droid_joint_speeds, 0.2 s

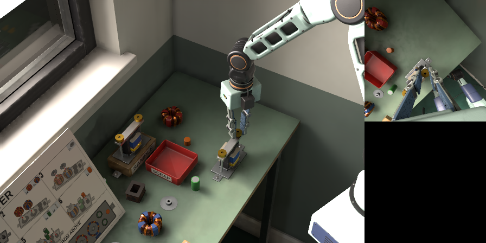R joints 16 33 29 112 -24 41 -140, 477 60 864, 0 0 -100, -22 -98 0, 23. Torso joints 328. Camera -369 867 2120, 56 -40 -72, -61 -80 -3

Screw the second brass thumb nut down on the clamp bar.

[-0.16, -0.04, -0.19, -0.01, 0.15, -0.02, 0.64, 0.91, 0.000]
